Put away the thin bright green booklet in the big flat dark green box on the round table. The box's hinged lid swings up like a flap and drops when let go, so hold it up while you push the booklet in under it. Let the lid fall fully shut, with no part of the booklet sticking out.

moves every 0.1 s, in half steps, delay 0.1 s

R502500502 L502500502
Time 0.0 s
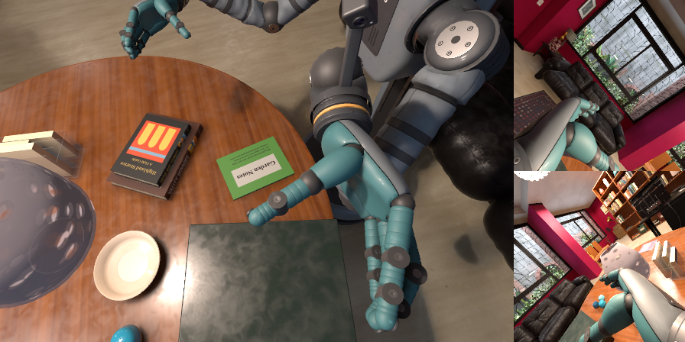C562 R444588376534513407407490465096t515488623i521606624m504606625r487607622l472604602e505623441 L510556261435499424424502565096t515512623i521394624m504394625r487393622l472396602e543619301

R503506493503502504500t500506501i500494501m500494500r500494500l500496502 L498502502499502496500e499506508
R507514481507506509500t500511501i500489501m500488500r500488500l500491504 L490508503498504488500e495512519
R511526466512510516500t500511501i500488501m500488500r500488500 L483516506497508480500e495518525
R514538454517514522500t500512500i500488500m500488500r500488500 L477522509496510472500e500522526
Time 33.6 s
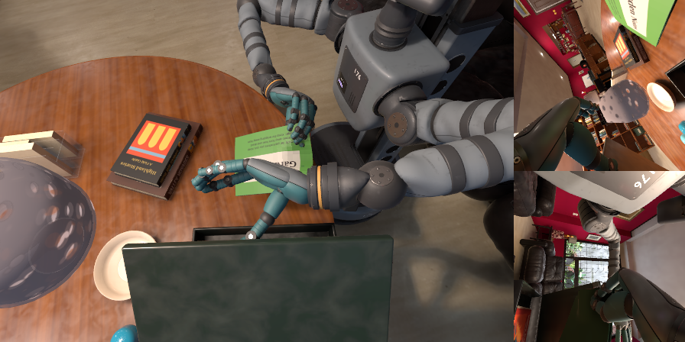C562 R515626335489520403581445479000t520544623i522552626m504550625r487553620l472552609e489619450 L482598284419527447555500416096t515506623i521394624m504394625r487393622l472396602e598571300

R502504457498500502500
R502504439499500504500 Lt499502499
R502506429
R502508425501500504500 Lt499502499
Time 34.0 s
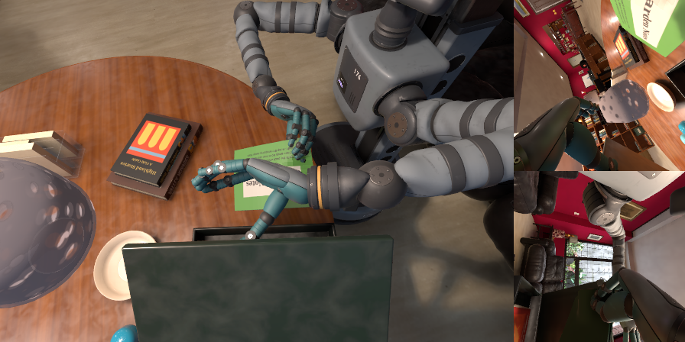C562 R516627324489520403581446480000t520544623i522552626m504550625r487553620l472552609e487621441 L482598284419527447555500416096t515505623i521394624m504394625r487393622l472396602e598571300

R501508423
R501506423
R502506425498500502500
R500506425499500504500
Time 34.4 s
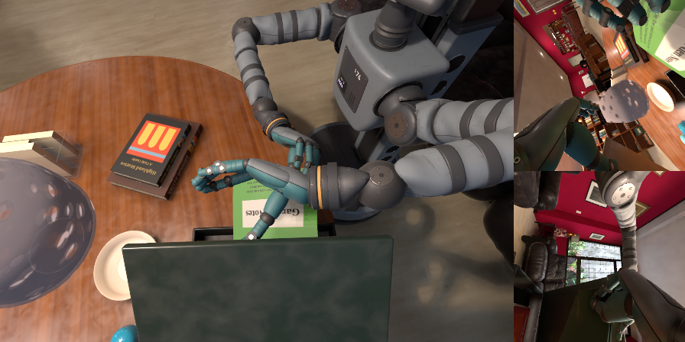C562 R516629306489520403582447480000t520544623i522552626m504550625r487553620l472552609e486622423 L482598284419527447555500416096t516506623i521394624m504394625r487393622l472396602e598571300

R500508425e517498423
R502508425501500504500e523500422
R502512429e528494427
R502516439501500504500e529498433
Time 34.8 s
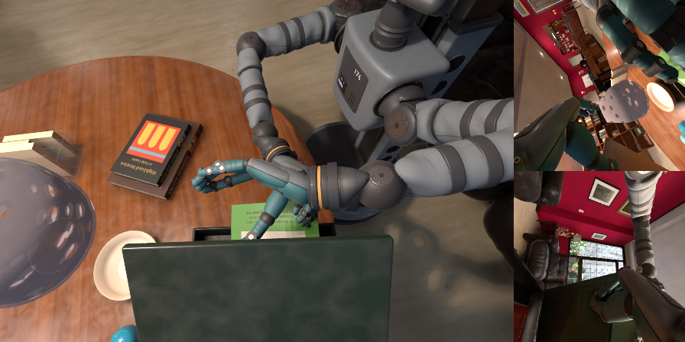C562 R516631289489520403583448480000t520544623i522552626m504550625r487553620l472552609e490621406 L482598284419527447555500416096t516506623i521394624m504394625r487393622l472396602e598571300

R501526451501500506500e525512446
R501538464503500506500e524520458 L500498502
R503544475505500505500e520520469
R502546484507500505500e517520475
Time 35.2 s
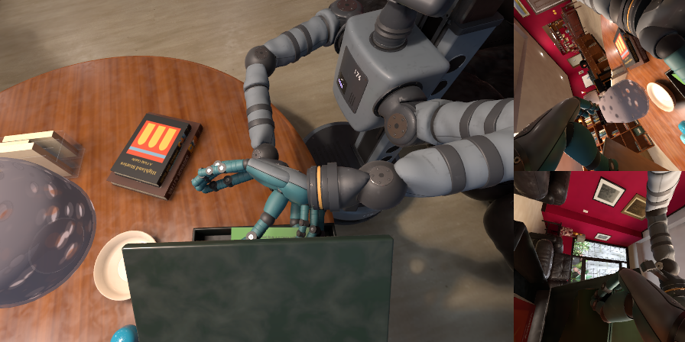C562 R516638279489522403585451479000t520544623i522552626m504550625r487553620l472552609e496622394 L482598284419527447555500416096t516506623i521394624m504394625r487393622l472396602e597571300

R503546490507500505500e514518484
R505544495507500505500e510520488
R506540499507500505500
R506536501507498503500
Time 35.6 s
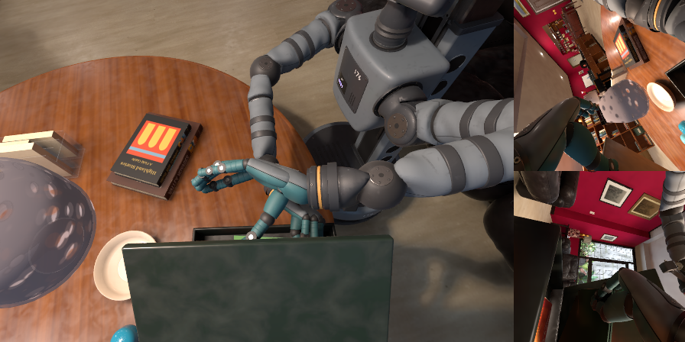C562 R516648276488527404586455477000t520544623i522552626m504550625r487553620l472552609e499627391 L482598284419527447555500416096t516506623i521394624m504394625r487393622l472396602e597571300

R504534501507498503500
R504534501507500503500
R507532503507500503500
R507526503505500503500
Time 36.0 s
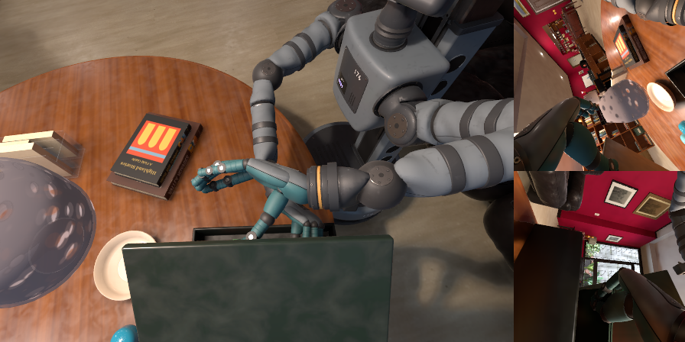C562 R517656276489531406588458476000t520544623i522552626m504550625r487553620l472552609e500629389 L482598284419527447555500416096t516506623i521394624m504394625r487393622l472396602e597571300

R502516502503500504500
R500506502502500502500
hold
hold
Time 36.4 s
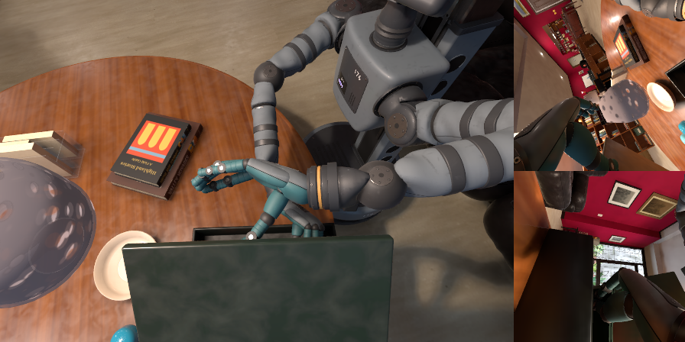C562 R518660276488533406588460475000t520544623i522552626m504550625r487553620l472552609e501629388 L482598284419527447555500416096t516506623i521394624m504394625r487393622l472396602e597571300

hold
hold
hold
R503498504
hold
hold
R500498502
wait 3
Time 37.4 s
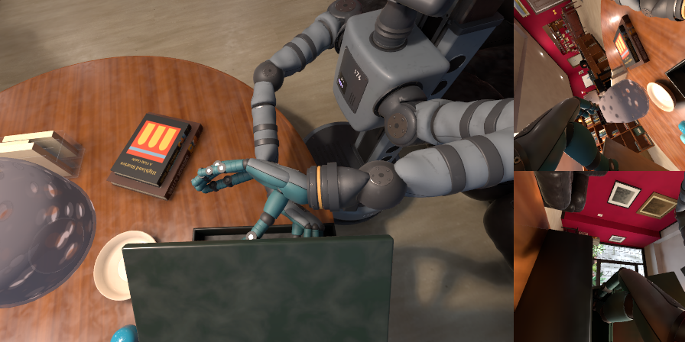C562 R518660276488533406588460475000t520544623i522552626m504550625r487553620l472552609e501629388 L482598284419527447555500416096t516506623i521394624m504394625r487393622l472396602e597571300

Lt498502500
Rt497514494i498487495m500500499r500504501l499504502
Rt495491501i500509501m499513501r500516503l498518504
Rt495466502i501532501m499533502r500528503l498532502
Rt495461502i499536499m500537501r500530501l500531499
Rt495457499m500531498
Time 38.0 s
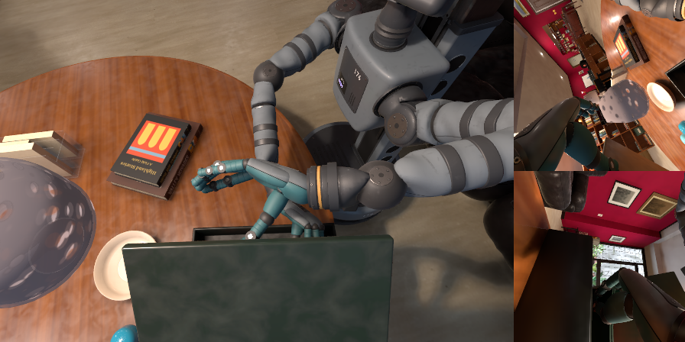C562 R518660276488533406588460475008t519538624i522561627m503562626r487567623l470569613e501629388 L482598284419527447555500416096t516506623i521394624m504394625r487393622l472396602e597571300

Rt497470496i498518496m501517497r500512498l502511497
Rt498480495i499506498m500505499r500507499l502507498
Rt500489497i499501500m500499501r500504499
Rt501497499i500498501
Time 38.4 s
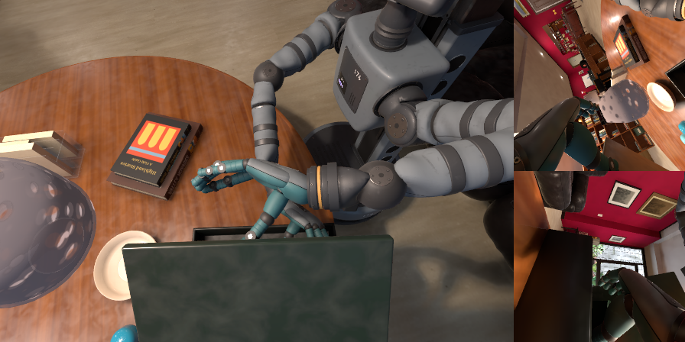C562 R518660276488533406588460475086t515492622i521593625m504593624r487589622l472591609e501629388 L482598284419527447555500416096t516506623i521394624m504394625r487393622l472396602e597571300

Rt502503501
Rt501506501
Rt499509501
Rt498509501
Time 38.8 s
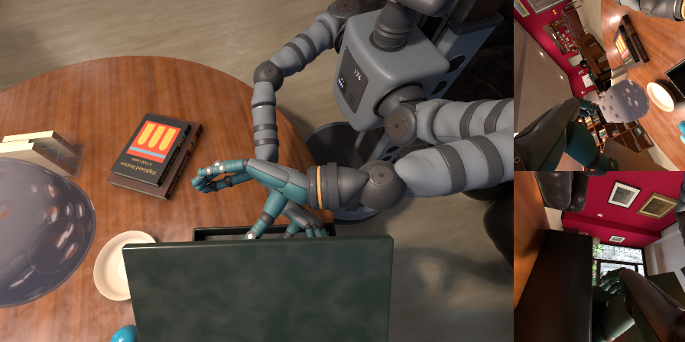C562 R518660276488533406588460475084t517492622i521591626m504591626r487591621l473591608e501629388 L482598284419527447555500416096t516506623i521394624m504394625r487393622l472396602e597571300

Rt497508501
hold
hold
Rt498502500
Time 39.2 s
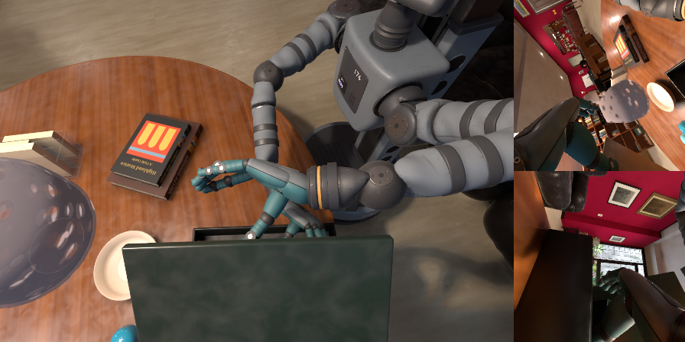C562 R518660276488533406588460475075t516501623i521591626m504591626r487591621l473591608e501629388 L482598284419527447555500416096t516506623i521394624m504394625r487393622l472396602e597571300

hold
Rt498502501 Lt497501499
hold
Rt499503501
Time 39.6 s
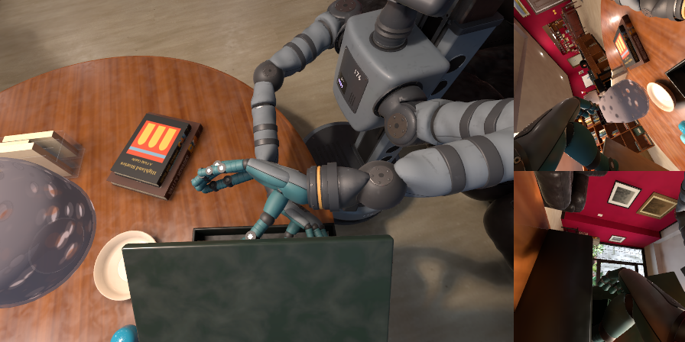C562 R518660276488533406588460475073t514503623i521591626m504591626r487591621l473591608e501629388 L482598284419527447555500416096t516506623i521394624m504394625r487393622l472396602e597571300

Rt499503500
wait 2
Rt500501500 Lt498502500
Rt499500500
hold
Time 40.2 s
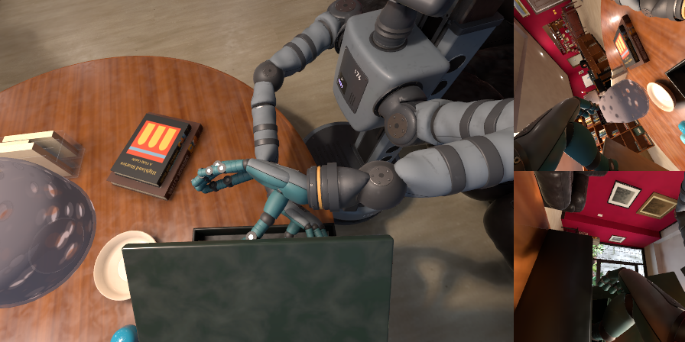C562 R518660276488533406588460475071t515505624i521591626m504591626r487591621l473591608e501629388 L482598284419527447555500416096t516506623i521394624m504394625r487393622l472396602e597571300

Rt500499500
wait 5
Rt499499501
hold
hold
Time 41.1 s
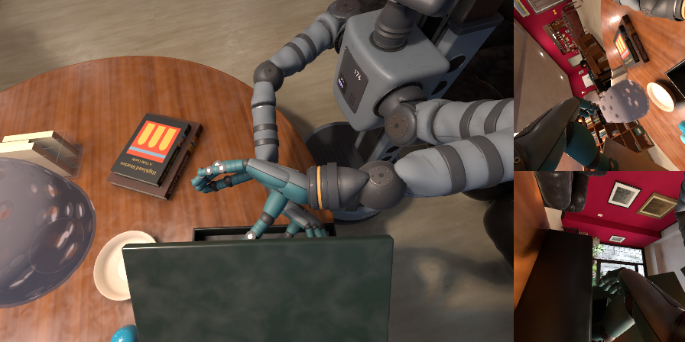C562 R518660276488533406588460475072t515504624i521591626m504591626r487591621l473591608e501629388 L482598284419527447555500416096t516506623i521394624m504394625r487393622l472396602e597571300

Rt499500500
hold
R503498506
R502496516
R504494528
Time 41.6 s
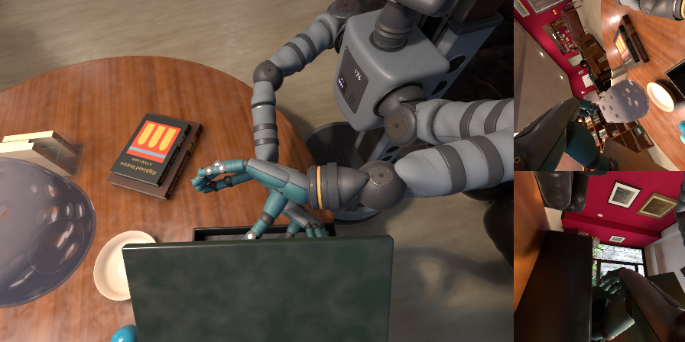C562 R518660277488533406588460475073t515503625i521591626m504591626r487591621l473591608e501629389 L482598284419527447555500416096t516506623i521394624m504394625r487393622l472396602e597571300

R505492536
R506490540
R508488543500500498500
R509482547499500496500
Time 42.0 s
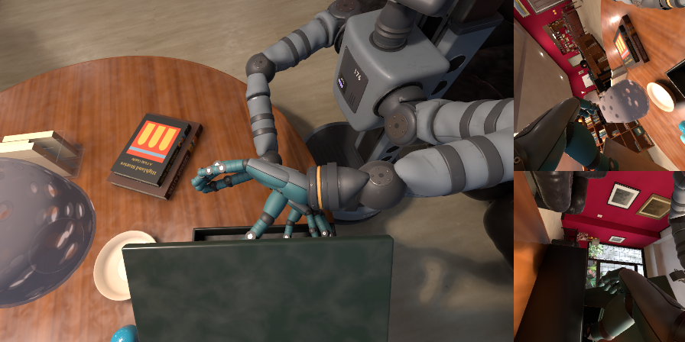C562 R518658285488533406588460475073t515503625i521591626m504591626r487591621l473591608e496629396 L482598284419527447555500416096t516506623i521394624m504394625r487393622l472396602e597571300

R507476550501500494500
R505468552501502492500
R504464554503504490500
R500464557504506483500e482490557
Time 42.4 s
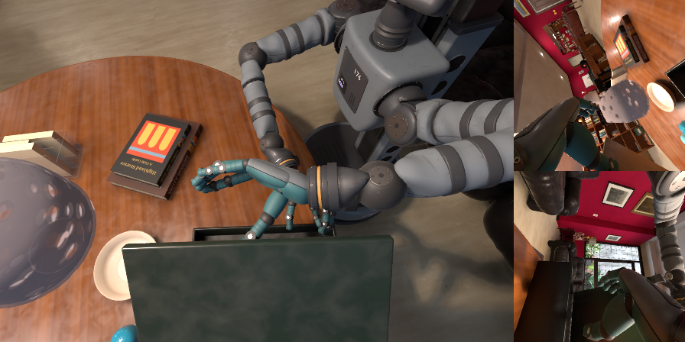C562 R520652296489535407585455473073t514503625i521591626m504591626r487591621l473592608e490629407 L482598284419527447555500416096t516506623i521394624m504394625r487393622l472396602e597571300

R492464556507508477500e484486559 Lt497501499
R484464559509512475500t501500500e487490564
R478468562508514473500e491502568
R473472564508514473500e496516575
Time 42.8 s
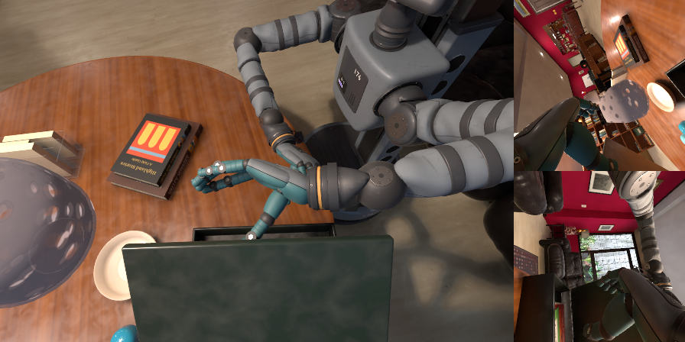C562 R517645308488542410574443464073t515503625i521591626m504591626r487591621l473592608e487627421 L482598284419527447555500416096t516506623i521394624m504394625r487393622l472396602e597571300

R465474568508516473500
R461476570509518475500
R460478572509518475500
R463480566507516477500e523542565
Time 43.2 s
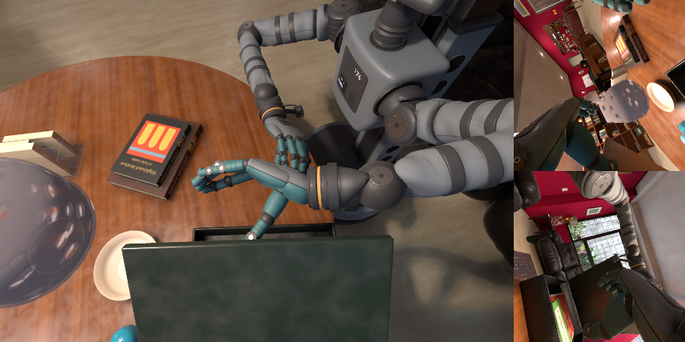C562 R509640324486550415555432451073t515503625i521591626m504591626r487591621l473592608e488635438 L482598284419527447555500416096t516506623i521394624m504394625r487393622l472396602e597571300

R471484553505514481500e521532548
R480490533504508487500e514520528
R492494513501504496500e506506511
Re500500502
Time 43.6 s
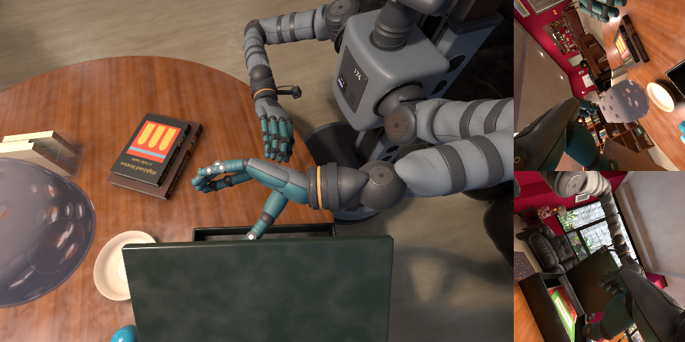C562 R502637334486555418542428445073t515503625i521591626m504591626r487591621l473592608e492641450 L482598284419527447555500416096t516506623i521394624m504394625r487393622l472396602e597571300

R502500502500500500500
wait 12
Lt498501500
hold
hold
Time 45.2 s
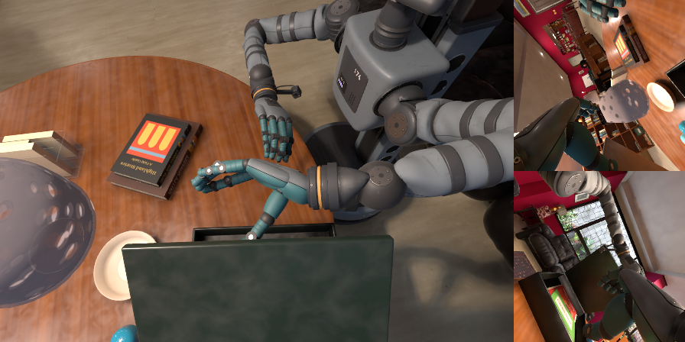C562 R502637334485555418542428444073t515503625i521591626m504591626r487591621l473592608e492641450 L482598284419527447555500416096t515506623i521394624m504394625r487393622l472396602e597571300

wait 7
Lt499502499
hold
hold
hold
hold
R492498515499506496500 L500516514503500495500
R480496533501514490500e518522530 L500534528505498493500
R467494549502520484500e531542536 L498552543507496489500t500503501
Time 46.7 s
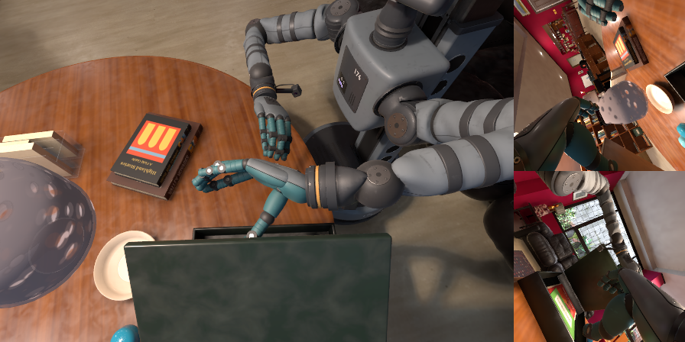C562 R501637336484555418539427443073t515503625i521591626m504591626r487591621l473592608e493642452 L482600286420529448555500416096t515507622i521394624m504394625r487393622l472396602e597571300

R460494558501524480500e538544543 L497564551508494487500t500503500
R455494565501528478500e543540544 L495570553510494486500t500501500
R455494565501528478500e542536539 L497572549510494486500t500499500
R454494563503526477500e545552518 L496574545510496486500
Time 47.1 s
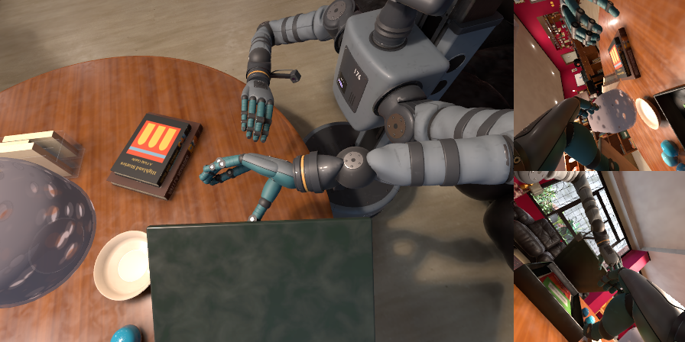C562 R491636349478559422515424437073t515503625i521591626m504591626r487591621l473592608e501650461 L481615296426540446559500419096t516509623i521394624m504394625r487393622l472396602e594575295

R454492563503526477500e549574489 L496576541510496486500t499498500
R454492563501528478500e549584463 L497578537509494489500t499499500
R454494563501528480500e542580442 L497580533505494493500
R463496554501522482500e529562435 L496578527501494496500
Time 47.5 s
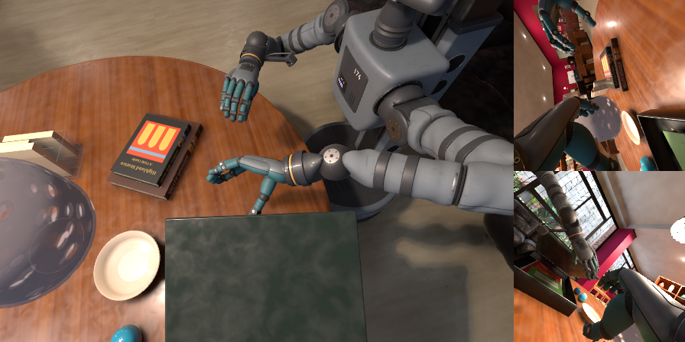C562 R481635363474564428489424436073t515503625i521591626m504591626r487591621l473592608e511665460 L480633305432550446562500422096t516507623i521394624m504394625r487393622l472396602e585584285

R473498538502516486500e516540441 L497576523500492498500
R485498520501510494500e505520463 L499574520498492502500
Re500506486 L499572518497492505500
R502498500500500500500 L498566516497494505500
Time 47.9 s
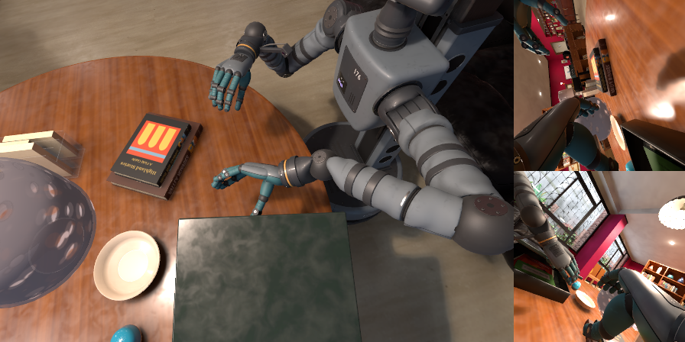C562 R476635370472567431476426437073t515503625i521591626m504591626r487591621l473592608e516674449 L480650309436550442567500426096t516507623i521394624m504394625r487393622l472396602e573596278

L498558516496496503500
L498546512496496503500
L499532510497496505500e457508508
L501518506e475500506
